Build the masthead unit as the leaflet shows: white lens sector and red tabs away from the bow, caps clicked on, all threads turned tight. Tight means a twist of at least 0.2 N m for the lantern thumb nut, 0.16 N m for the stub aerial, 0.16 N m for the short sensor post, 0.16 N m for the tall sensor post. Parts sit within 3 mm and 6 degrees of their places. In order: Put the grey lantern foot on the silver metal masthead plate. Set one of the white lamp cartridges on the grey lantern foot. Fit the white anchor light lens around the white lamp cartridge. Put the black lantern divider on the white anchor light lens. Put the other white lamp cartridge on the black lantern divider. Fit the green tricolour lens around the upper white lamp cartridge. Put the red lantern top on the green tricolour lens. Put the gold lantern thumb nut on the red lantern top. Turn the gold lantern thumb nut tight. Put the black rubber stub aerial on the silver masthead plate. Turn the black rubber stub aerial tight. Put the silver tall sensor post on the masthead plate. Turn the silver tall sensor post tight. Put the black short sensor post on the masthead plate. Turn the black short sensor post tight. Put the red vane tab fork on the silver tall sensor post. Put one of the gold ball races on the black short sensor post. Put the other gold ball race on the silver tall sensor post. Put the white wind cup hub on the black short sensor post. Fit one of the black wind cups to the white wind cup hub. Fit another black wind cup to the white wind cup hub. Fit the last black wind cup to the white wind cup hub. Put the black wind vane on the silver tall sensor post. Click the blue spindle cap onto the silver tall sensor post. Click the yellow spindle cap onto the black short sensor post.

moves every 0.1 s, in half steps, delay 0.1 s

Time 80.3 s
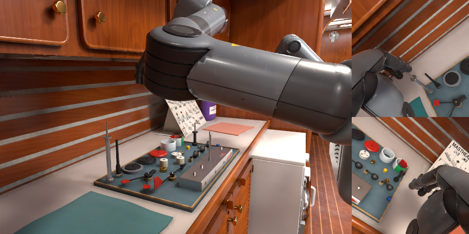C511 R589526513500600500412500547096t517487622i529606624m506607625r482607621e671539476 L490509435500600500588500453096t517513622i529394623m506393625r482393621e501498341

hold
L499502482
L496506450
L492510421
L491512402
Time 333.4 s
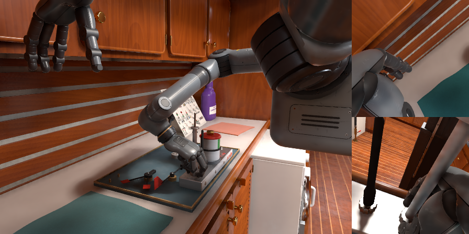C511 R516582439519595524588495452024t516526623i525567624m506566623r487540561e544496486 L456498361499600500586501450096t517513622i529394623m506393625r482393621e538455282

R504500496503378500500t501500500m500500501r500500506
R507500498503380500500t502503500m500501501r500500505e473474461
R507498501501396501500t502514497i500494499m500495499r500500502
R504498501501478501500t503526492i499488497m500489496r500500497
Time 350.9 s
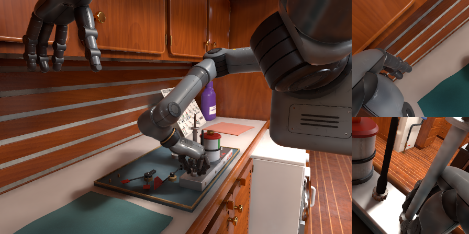C511 R516581439510595531599494485015t513531623i525559623m506564625r487541557e539496480 L455498360500600500586500450096t517513622i529394623m506393625r482393621e538454282

R501498501499496501500t500499500i500502501m500502500
R500500500500512500500t500499499i500503500m500502499
R499500501501548501500t500498499i500504500m500502499
R497500503500574503500t502493500i501510501m500506500r500500503e527504533
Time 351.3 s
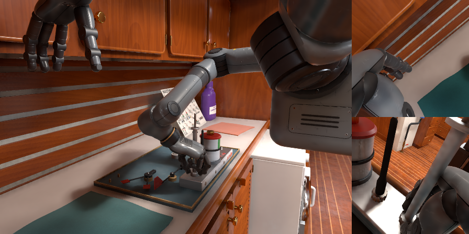C511 R516581439512595530597494478020t513528623i525561623m506567624r487540558e539496480 L455498360500600500586500450096t517513622i529394623m506393625r482393621e538455282

R497502506499578501500t503493501i501513502m500504501r500500505 Le500500500
R497502506499562501500t503498501i501506501m500501500r500500506
R500504503499532499500i500500501r500500505
R500502500500508500500i500498500
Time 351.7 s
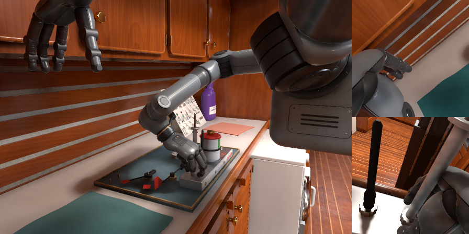C511 R516581440524595521575495434032t516522623i526572625m506571625r487540564e546498488 L455498361500600500586500450096t517513622i529394623m506393625r482393621e538455282

R501502499t501501500r500500502
hold
hold
hold
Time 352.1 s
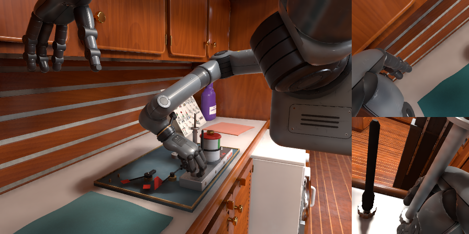C511 R516581439524595521575495434030t516524623i526570625m506570624r487540566e546498488 L455498360500600500586500450096t517513622i529394623m506393625r482393621e538455282

R501500501497502500500t500504500i500495500m500496500
Rt500509500e503496503
R500502500t500504500i500495500m500496500
R500502500500504500500t500503500i500495500m500501500
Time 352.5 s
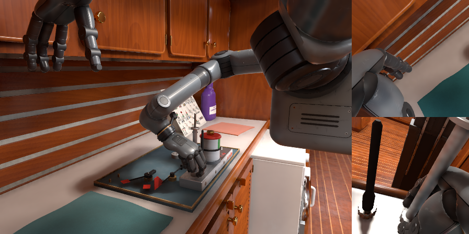C511 R516581440525595519574495433021t517529623i525566625m506567624r487540567e546498489 L455498361500600500586501450096t517513622i529394623m506393625r482393621e538454282

R501502501500514500500t501505499i500496499m500496499
R500500503499524501500t502522493i499490497m500489496r500500498
R500500503499528501500t504528489i499487495m500486495r500500497
R500500503500530500500e519494518
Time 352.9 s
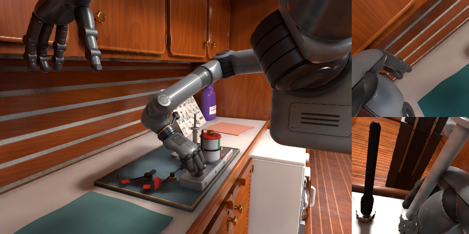C511 R516581440526595516565495425018t516530623i525563624m506566624r487540565e548498490 L455498361500600500586500450096t517513622i529394623m506393625r482393621e538454282

R500500500500530500500t505527489i499486495m500486494r500500497
R500500500499528501500t507531487i499484494m500483493r500500497
R499500499497518500500t509534484i499483493m500481492r500500497
R499500499497508500500t510537482i498481493m500480491r500500497
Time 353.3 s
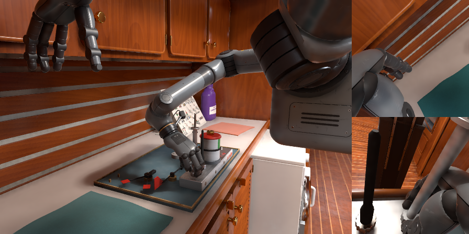C511 R516581440529595511549495413016t513531623i525562624m506566624r487540562e552497494 L455498361500600500586500450096t517513622i529394623m506393625r482393621e538454282

Ri499482493
Rt511535484i499483494m500481492r500501497
Rt508526490i499488496m500486495r500501498
Rt503509498i500496499m500495499r500500501
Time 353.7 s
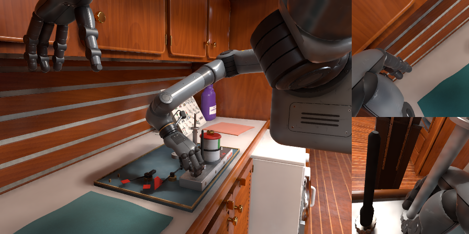C511 R516581440530595511548495412016t513531623i525562624m506566625r487541558e553497494 L455498361500600500586500450096t517513622i529394623m506393625r482393621e538454282

Rt499500500i500501500m500501500
Rt500499500
Rt500499499i500502499m500502499
R500502500t500499499m500502499
Rt501494500i500505500m500505500r500500501
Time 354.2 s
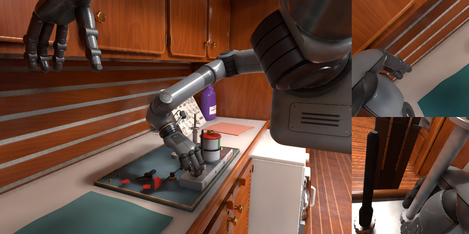C511 R516581440530595510548495412021t512528623i525565624m506567625r487541560e553497494 L455498361500600500586500450096t517513622i529394623m506393625r482393621e538454282

Rt503491500i501509500m500507500r500499504
Rt504493501i501508501m500504500r500500505
Ri500504501m500501500r500500505
hold
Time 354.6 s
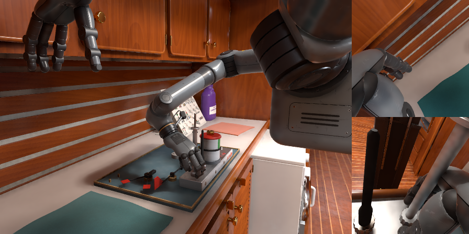C511 R516581439530595510547494412036t515521623i526573624m506574624r487540563e553497494 L455498360500600500586500450096t517513622i529394623m506393625r482393621e538454282

Ri500499500r500500502
R496498499t501499500i500501499m500501500
R475494485500496500500
R451490476500492500500i500501500
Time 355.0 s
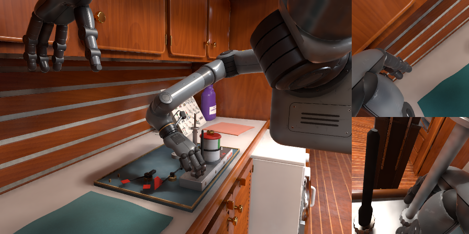C511 R516581439530595510547494412037t516520623i526573625m506573624r487540566e553497494 L455498361500600500586500450096t517513622i529394623m506393625r482393621e538454282

R438488496500488500500m500501500e455504458
R437490532500484500500e466502466
R457496575501484501500e490500488
R480502610501484501500e506500505
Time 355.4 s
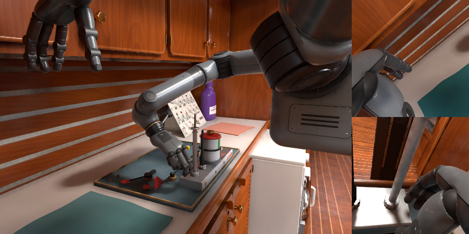C511 R504579440529595512555494417039t517519623i526574625m506575624r487540567e545498487 L455498360500600500586500450096t517513622i529394623m506393625r482393621e538455282

R494506626500482500500e513502512
R498508625500482500500e512506511
R500506623501482499500e507504507
R504506622501482499500
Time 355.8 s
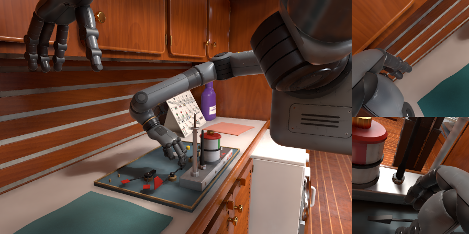C511 R501580465526595515565494424039t517519623i526574625m506575624r487540567e546499488 L456498361499600500586501450096t517513622i529394623m506393625r482393621e538454282

R513506621503482500500
R521506624501482501500
R531506622501482501500e515500516
R535506621503482500500
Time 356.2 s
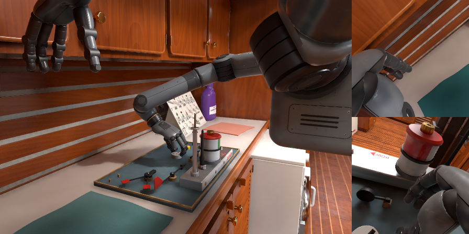C511 R503582491524595519574494433039t517519623i526574625m506575624r487540567e549501491 L455498360500600500586500450096t517513622i529394623m506393625r482393621e538455282

R539506616503482500500
R543506615500482500500
R545506613500482500500e519504515
R545506607503484500500e513506512
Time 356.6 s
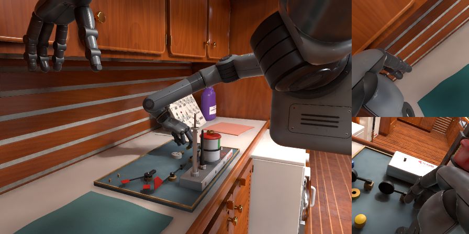C511 R512583516522595521582494443039t517519623i526574625m506575624r487540567e554502495 L455498361500600500586500450096t517513622i529394623m506393625r482393621e538454282

R535508588503486500500e509508505
R528510567501488501500
R514508535
R505502513
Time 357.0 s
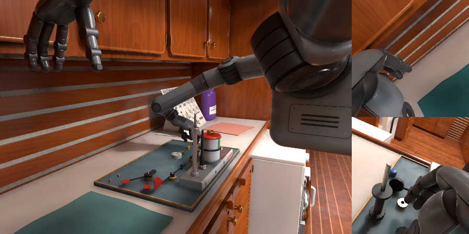C511 R520585535519595524587494452039t517519623i526574625m506575624r487540567e556504496 L455498361500600500586500450096t517513622i529394623m506393625r482393621e538455282

hold
hold
R509516520501498499500
R520530538t500502500i500497500m500497500
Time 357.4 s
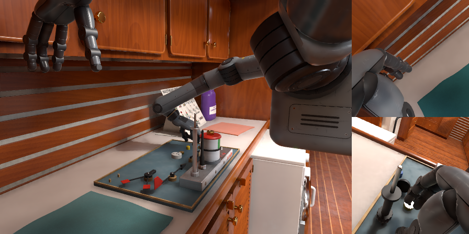C511 R520585537519595524588495452039t517519623i526574625m506575624r487540567e556504496 L455498361500600500586500450096t517513622i529394623m506393625r482393621e538455282

R521530539t500505500i500495500m500495500
R515520531
R508510515t500504500i500495500m500495500
Rt500503500i500495500m500495500
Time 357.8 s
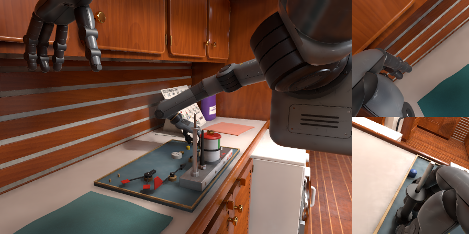C511 R524590545519595525588494453031t517523623i526570625m506571624r487540567e554511493 L455498361500600500586500450096t517513622i529394623m506393625r482393621e538455282

Rt500503500i500495500
Rt500503500i500495500m500495500
Rt500503500i500495500m500495500
Rt500499500i500500499
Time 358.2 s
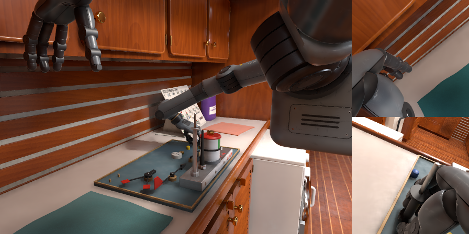C511 R524591545519595525588495453023t517526623i525565625m506566624r487540567e554512492 L455498360500600500586501450096t517513622i529394623m506393625r482393621e538455282

Ri500501499m500495500
Rt500504499i500496499m500499499
Rt501512498i499492499m500496498r500500498
Rt501518496i499489498m500493497r500500497
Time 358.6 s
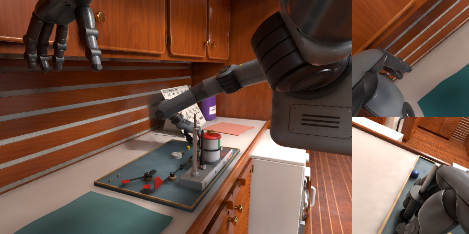C511 R524590545519595525588495453022t517525623i525564624m506563625r487540567e554512492 L456498360500600500586501450096t517513622i529394623m506393625r482393621e538455282

Rt501516496
Rt502517495i499489497m500492497r500500497
Rr500500497
R500498500r500500497
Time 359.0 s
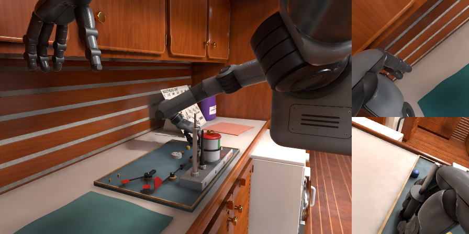C511 R524590545519595525588495453018t517528623i525563625m506562624r487540563e554512492 L455498360500600500586501450096t517513622i529394623m506393625r482393621e538455282

R500492500r500500497
R500484500t502514496i499491497m500494497
R501478499t501511497i499492497m500495498r500501497
R505474489501498501500
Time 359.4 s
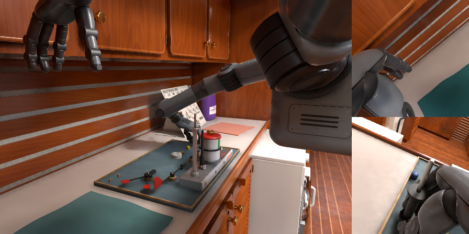C511 R524588545519595525588495453018t517528623i525563625m506562624r487540559e555510494 L455498361500600500586500450096t517513622i529394623m506393625r482393621e538455282

R512472476500494500500
R525474455500488500500t502513497r500501499e555438543
R538474436500486500500t502515496i499491497m500494498
R548476416500484500500t502517495i499490497m500493497r500501499
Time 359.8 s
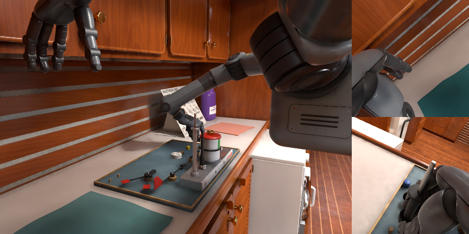C511 R528583538517595527591495459019t517527623i525563625m506562624r487542557e564499501 L455498361500600500586500450096t517513622i529394623m506393625r482393621e538455282

R553476402499480499500
R556476396499480499500
R555476398499480499500e550462511
R552478403499480499500e538466506
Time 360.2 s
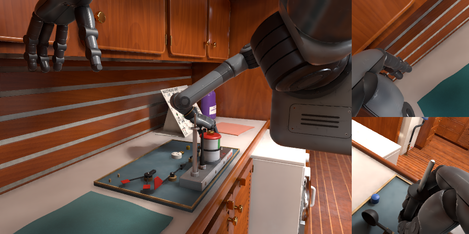C511 R539577518513595530596496472018t517528623i525563625m506562624r486542556e579488508 L455498361500600500586500450096t517513622i529394623m506393625r482393621e538454282

R545482414499484499500
R536488432499488499500
R527496451499490499500
R515500473499494499500
